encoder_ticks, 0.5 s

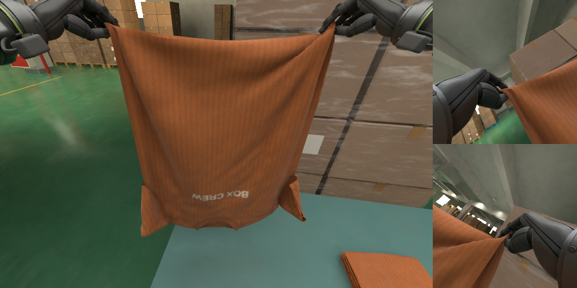R joints -4 121 21 106 40 1 92, 557 -268 803, 74 43 -52, 51 15 85, 0, tips 7 44 100, 19 44 105, 2 50 107, -10 40 103, -23 42 92. L joints 123 61 -90 111 58 -28 60, 559 148 801, 70 -50 -52, -50 19 -85, 0, tips 13 -44 100, 18 -52 106, 2 -44 104, -11 -42 103, -23 -43 92. Torso joints 939. Base. Head -5 34. Camera 142 -8 827, 82 -7 -56, -9 -100 0
2008,3430,2289,3250,2498,2063,3092,0,7,44,100,19,44,105,2,50,107,-10,40,103,-23,42,92,3450,2747,1026,3306,2706,1734,2728,0,13,-44,100,18,-52,106,2,-44,104,-11,-42,103,-23,-43,92,939,0,0,2048,1990,2436

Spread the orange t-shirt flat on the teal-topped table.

2012,3421,2309,3279,2497,1967,3089,0,17,68,84,16,26,95,4,36,99,-10,40,103,-23,42,92,3443,2743,1049,3334,2615,1650,2806,0,17,-66,85,16,-28,96,4,-37,100,-11,-42,103,-23,-43,92,939,0,0,2048,1990,2436
